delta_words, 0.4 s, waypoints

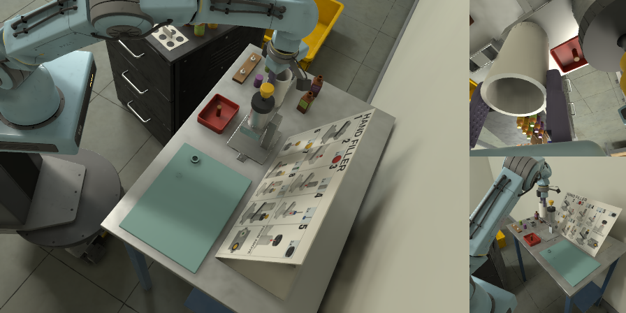R 184 656 601, 0 100 0, -75 0 -67, 55. Base. Camera 1689, 12 86 50, 99 -14 0

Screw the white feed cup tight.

R left 6 away 20 cw 46 close 10 B500500500
